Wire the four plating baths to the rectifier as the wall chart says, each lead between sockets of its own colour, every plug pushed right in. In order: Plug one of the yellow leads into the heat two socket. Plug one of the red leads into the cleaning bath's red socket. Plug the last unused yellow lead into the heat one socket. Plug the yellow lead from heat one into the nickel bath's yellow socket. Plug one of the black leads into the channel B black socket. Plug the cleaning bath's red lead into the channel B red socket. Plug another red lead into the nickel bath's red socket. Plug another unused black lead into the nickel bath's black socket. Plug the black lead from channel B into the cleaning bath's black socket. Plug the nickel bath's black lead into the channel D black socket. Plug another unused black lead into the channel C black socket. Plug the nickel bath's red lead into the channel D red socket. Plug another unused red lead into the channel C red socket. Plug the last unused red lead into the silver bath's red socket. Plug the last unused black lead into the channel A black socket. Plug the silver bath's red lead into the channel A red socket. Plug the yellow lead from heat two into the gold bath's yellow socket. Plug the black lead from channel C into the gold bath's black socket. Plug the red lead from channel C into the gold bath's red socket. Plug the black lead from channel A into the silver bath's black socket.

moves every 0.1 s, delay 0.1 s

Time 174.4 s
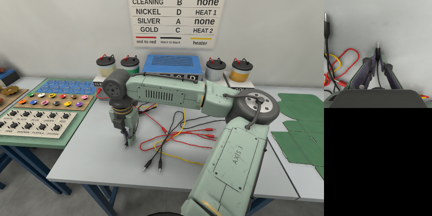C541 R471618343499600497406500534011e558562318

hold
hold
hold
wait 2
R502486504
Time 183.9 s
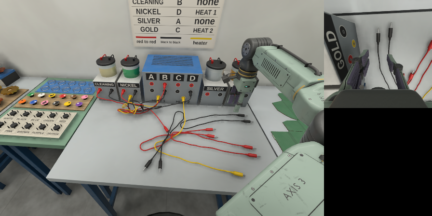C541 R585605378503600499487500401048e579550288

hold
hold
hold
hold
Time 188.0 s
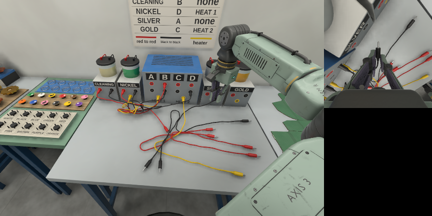C541 R560595378503600503559501419010e578546288

R466499501500481500500
R467500501500481500500
R465500500499480500500
R465500500499480501500e493500511
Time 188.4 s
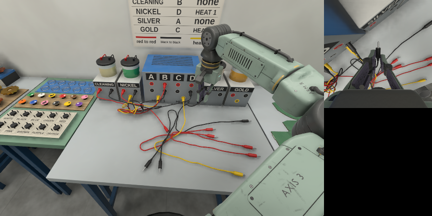C541 R546595378503600504579500439010e576546291

R465499500500480501500
R466499500501480500500
R467498500500481500500
R467496502500481500500e489499514
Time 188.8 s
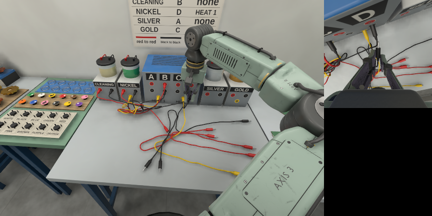C541 R532595378501600505593500464010e573547296

R469497505500481500500e488499515
R479504512500483500500e489504516
R492512519500487500500
R499515518500493501500
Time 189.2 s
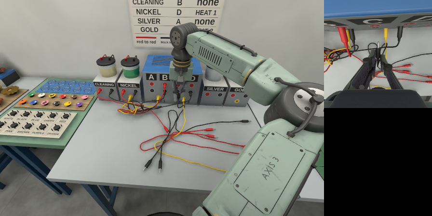C541 R522595382501600504599500488010e569547303

R500512511
R501506505
R501503502
hold
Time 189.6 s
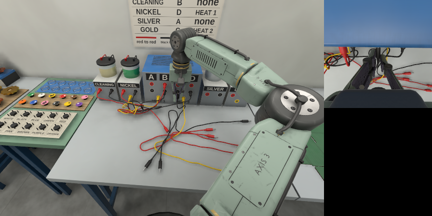C541 R522599386500600505600501492010e567551306

hold
hold
R500500503503499499500
R500500506505499499500
R500499508
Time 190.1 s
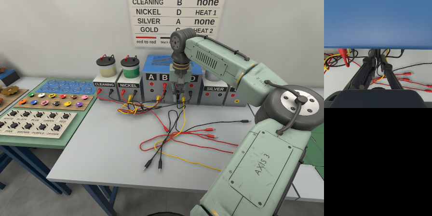C541 R522600387500600506600500493010e567551306

R501500509502500500500
R501501510
R501500513
R501499513
